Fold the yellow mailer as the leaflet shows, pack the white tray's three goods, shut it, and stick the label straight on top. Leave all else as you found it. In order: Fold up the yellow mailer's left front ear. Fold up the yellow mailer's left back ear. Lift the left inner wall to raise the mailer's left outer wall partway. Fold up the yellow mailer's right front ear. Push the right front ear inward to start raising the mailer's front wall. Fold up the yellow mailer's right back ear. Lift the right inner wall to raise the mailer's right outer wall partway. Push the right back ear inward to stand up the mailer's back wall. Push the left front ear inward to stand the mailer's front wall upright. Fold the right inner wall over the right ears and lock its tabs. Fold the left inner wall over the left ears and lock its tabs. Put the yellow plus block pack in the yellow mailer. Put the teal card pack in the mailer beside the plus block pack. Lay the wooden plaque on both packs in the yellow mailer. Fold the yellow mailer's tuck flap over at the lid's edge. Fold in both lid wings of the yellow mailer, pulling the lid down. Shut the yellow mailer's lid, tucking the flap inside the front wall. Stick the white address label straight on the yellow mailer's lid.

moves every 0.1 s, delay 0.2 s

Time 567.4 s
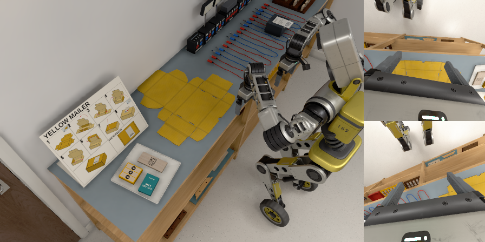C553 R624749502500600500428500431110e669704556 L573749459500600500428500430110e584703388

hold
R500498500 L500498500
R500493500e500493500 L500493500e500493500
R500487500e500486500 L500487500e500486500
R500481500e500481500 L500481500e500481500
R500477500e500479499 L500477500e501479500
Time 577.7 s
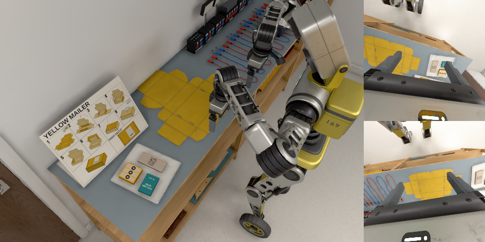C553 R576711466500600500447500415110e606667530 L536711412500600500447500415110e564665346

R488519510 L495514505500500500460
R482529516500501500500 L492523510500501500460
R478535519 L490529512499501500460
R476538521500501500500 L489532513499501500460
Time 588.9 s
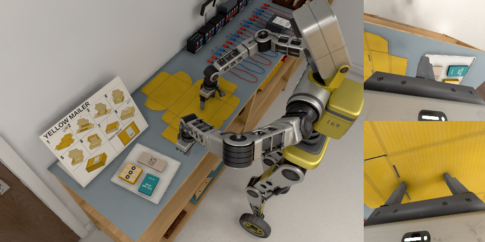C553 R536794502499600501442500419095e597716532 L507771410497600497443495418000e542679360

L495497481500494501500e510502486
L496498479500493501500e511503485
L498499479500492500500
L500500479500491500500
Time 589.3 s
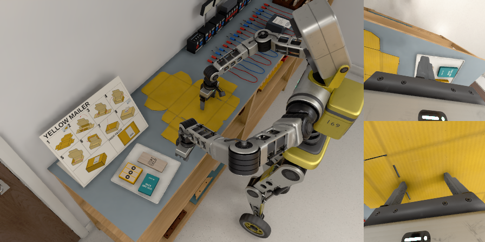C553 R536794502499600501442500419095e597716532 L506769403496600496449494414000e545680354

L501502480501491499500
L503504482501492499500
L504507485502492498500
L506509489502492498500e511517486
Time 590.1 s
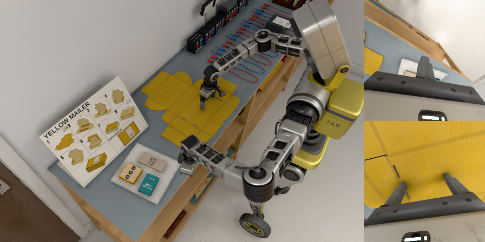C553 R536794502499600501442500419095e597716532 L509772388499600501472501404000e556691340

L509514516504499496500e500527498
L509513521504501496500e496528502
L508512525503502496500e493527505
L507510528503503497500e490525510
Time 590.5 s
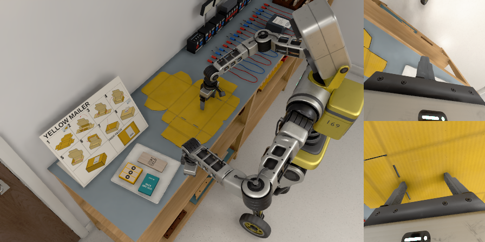C553 R536794502499600501442500419095e597716532 L514779394506600507476508403000e557703338

L506507533502505498500e487522513
L505505533501506498500e486518514
L503502532501507499500e485515516
L503501531500508500500e484512518
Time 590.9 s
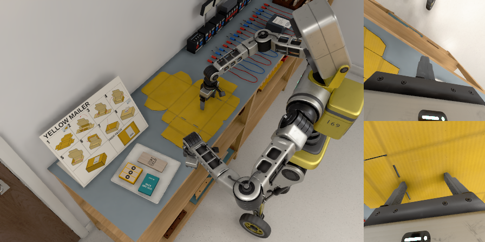C553 R536794502499600501442500419095e597716532 L517782404510599510472513405000e553714342

L502498530499508501500e483508520
L502496529499508502500e484505519
L500495526498508503500e485503519
L499494523497507503500e485500519
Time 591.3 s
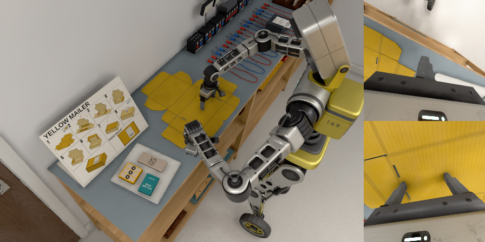C553 R536794502499600501442500419095e597716532 L519782419511599509460512409000e546719350

L499493521497507503500e486497518
L498493518497507504500e488497517
L497493515497506504500e489494516
L497494513497505504500e491493512
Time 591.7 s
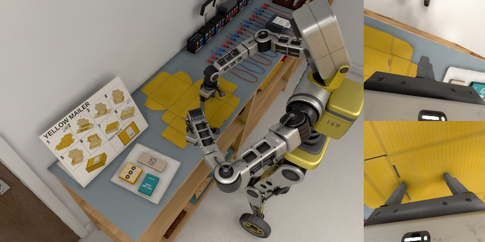C553 R536794502499600501442500419095e597716532 L519779428507600504450507414000e539719358

L497494511498504503500e492493512
L498495509498504503500e494496510
L497496506498503503500e495496509
L498498505e497497505
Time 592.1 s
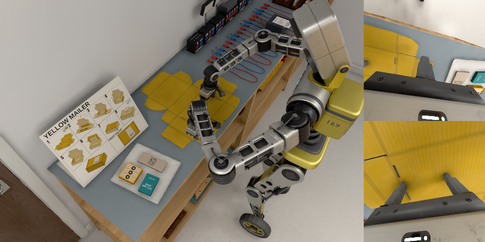C553 R536794502499600501442500419095e597716532 L519776434501600499443500418000e535716364

L498499503499501501500e498498504
L498500501
hold
hold
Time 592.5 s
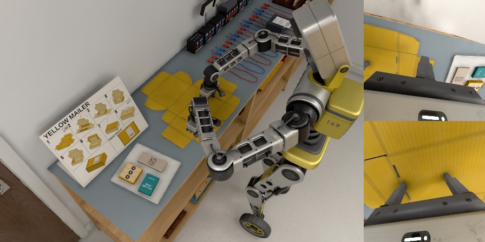C553 R536794502499600501442500419095e597716532 L518775436498600497441497420000e534715367

L499510501
L499521501
L499531501
L499536501
L500532500
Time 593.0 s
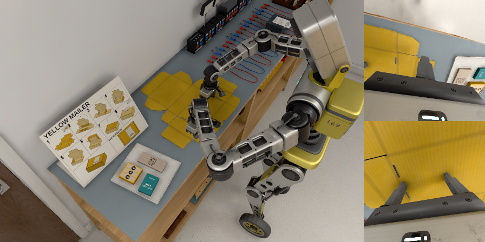C553 R536794502499600501442500419095e597716532 L518779436498600497441496420000e534716367

L500523501
L500517502
L501513503
L502508504
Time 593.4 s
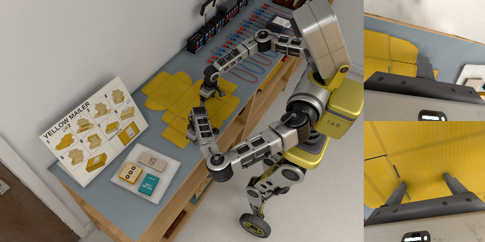C553 R536794502499600501442500419095e597716532 L518792436498600497441496420000e534721369

L503503506
L504503507
L505503508501501499500
L504499507
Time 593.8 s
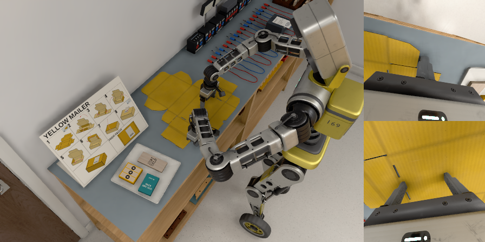C553 R536794502499600501442500419095e597716532 L519794437497600497441495420000e534723370

L503495505
L503491505504500497500
L503489506508500494500
L504488508510500492500
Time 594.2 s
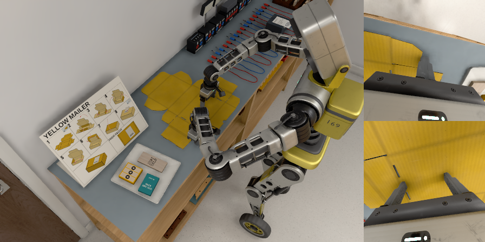C553 R536794502499600501442500419095e597716532 L520794438497600496440495420000e534723371

L505487509511500492500
L507486512510501493500
L509486515508501494500e500494496
L512487519
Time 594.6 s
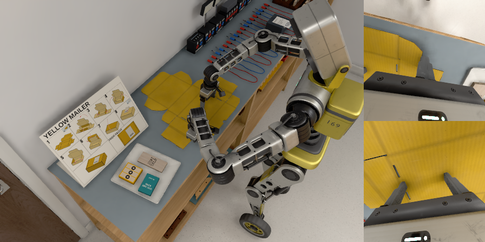C553 R536794502499600501442500419095e597716532 L520789439505600506441508420000e535721366

L515491523503500498500
L516496524
L515496521501500499500
L514499520502500498500
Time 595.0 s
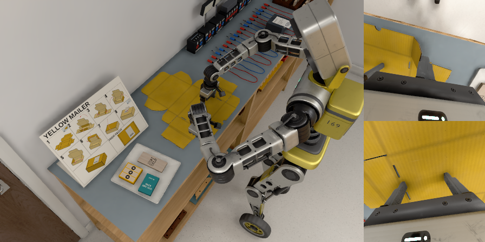C553 R536794502499600501442500419095e597716532 L525783446511598515441519421000e534720368

L514503520504500497500
L513508520505500496500
L512511518505500496500
L511513516505500496500
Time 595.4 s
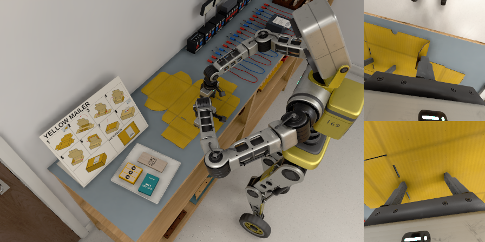C553 R536794502499600501442500419095e597716532 L531782453513598517442522422000e533722373

L510514515505500496500
L507514512504500497500
L505513509502500498500
L503512506
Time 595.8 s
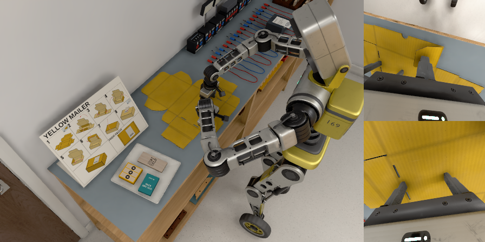C553 R536794502499600501442500419095e597716532 L537787461519595526444532424000e533726376

L501511503
hold
L499503501
L495494502
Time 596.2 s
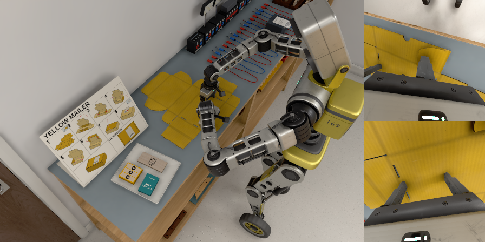C553 R536794502499600501442500419095e597716532 L539792464520594527444534424000e533729378

L490483504e496491502
L480471506500500502500e493484505
L471468506499500505500
L460478503497499509500
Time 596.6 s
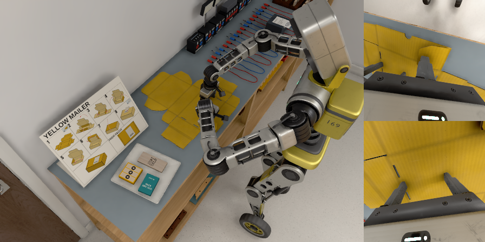C553 R536794502499600501442500419095e597716532 L538790464520594527444534424000e532727379

L453492499496498514500
L450499497495498516500
L449501497495498516500
L448502497496498516500
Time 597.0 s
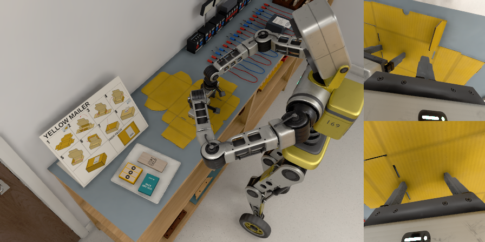C553 R536794502499600501442500419095e597716532 L524778466510596525442526423000e530722382

L447503498496498516500
L448507500496499512500e497497515
L450511503497499509500e497499520
L454516506
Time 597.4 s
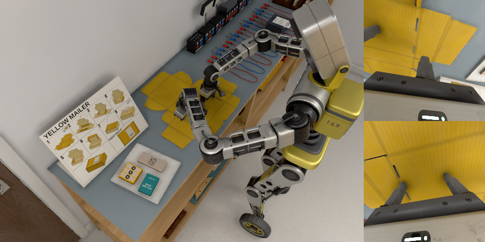C553 R536794502499600501442500419095e597716532 L499779464483597517440504420000e528720386

L461521507
L476523505
L490522503
L497515502
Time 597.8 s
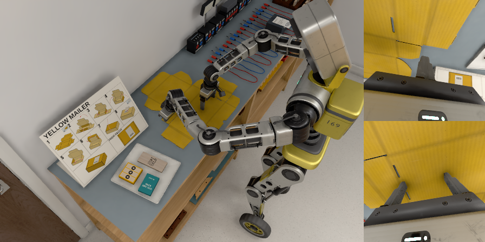C553 R536794502499600501442500419095e597716532 L479785466475596514441497419000e528722396

L499506501
L500502501
hold
hold
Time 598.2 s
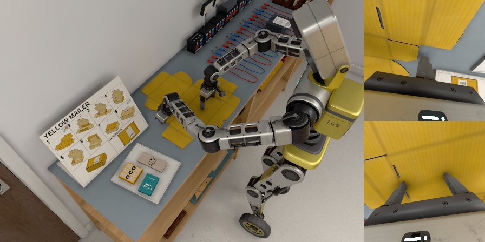C553 R536794502499600501442500419095e597716532 L477791467475596515441497419000e528724399

hold
L500508501
L502514502
L503511504
L502505505
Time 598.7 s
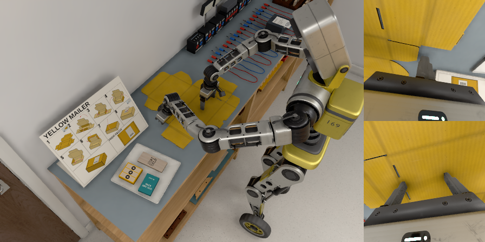C553 R536794502499600501442500419095e597716532 L477791467475596515441497419000e529725399

L503504507500500500500
L504503507
L504499507
L502495505
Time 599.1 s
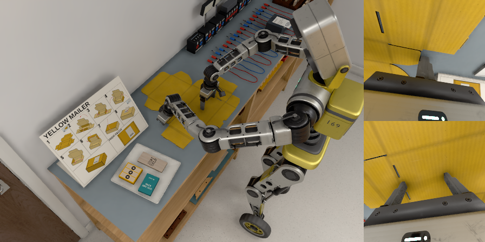C553 R536794502499600501442500419095e597716532 L478794468474596514441496419000e529726400

L502491506504501497500
L503490506507502495500
L503489508510502493500
L504488509511502492500
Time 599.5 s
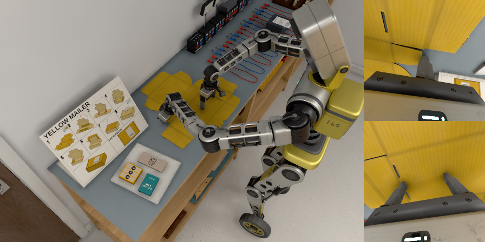C553 R536794502499600501442500419095e597716532 L479792469475596515441498419000e529725400

L507486512510502493500
L509486515508502494500
L512488519e498494504
L515492523
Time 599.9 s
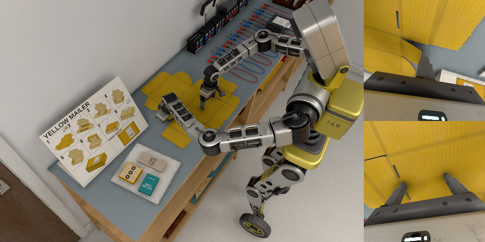C553 R536794502499600501442500419095e597716532 L480787470484595527440512421000e529725396

L518497525
L514497522501500499500
L513500521503500498500
L514503521504501497500
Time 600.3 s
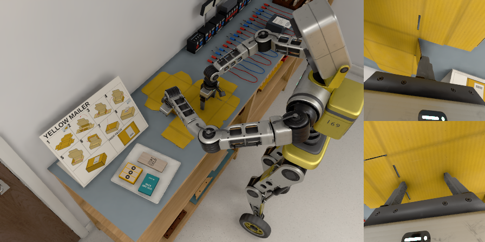C553 R536794502499600501441500419095e597716532 L485782477488594532439518423000e528723399

L513508520505501497500
L512512519505501496500
L510514516505501496500
L509514515505501496500
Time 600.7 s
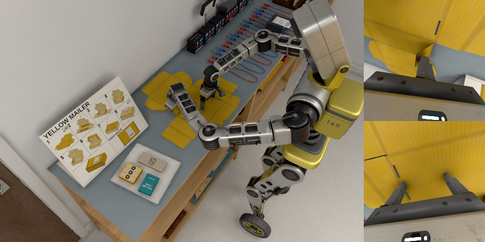C553 R536794502499600501441500419095e597716532 L492782487491592537439524424000e529725403

L508514512504501497500
L505514509
L503514505501500499500
L501511503
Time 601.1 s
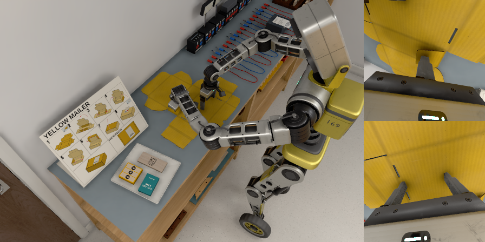C553 R536794502499600501441500419095e597716532 L496787493496590543440532427000e530729406

L500507501
L499503500
L498493497499500500500
L496481492497500500500e494486493
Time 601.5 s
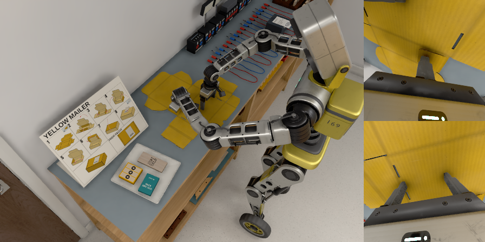C553 R536794502499600501441500419095e597716532 L498791495497589545440534428000e531731407

L493467487496500501500
L493462481496500500536
L496472468493500497500
L499487456490501495540
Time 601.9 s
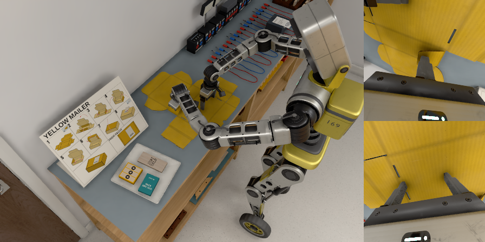C553 R536794502499600501441500419095e597716532 L497783491496591541440531426000e529726404

L500499451489501494540
L500507449488501494536
L498513449488501496500e502496476
L495517450488500498500e502495478
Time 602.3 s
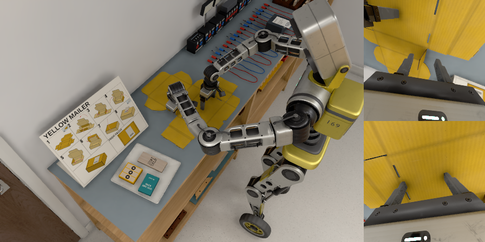C553 R536794502499600501441500419095e597716532 L496775474501595530441525423068e528721394

L493520454489500499500
L493523461490501499500
L496525477493501499500
L498523492497500500500
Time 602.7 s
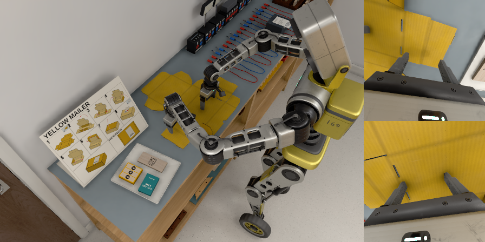C553 R536794502499600501441500419095e597716532 L495780454505599515441515421076e529720384

L499515500
hold
hold
hold
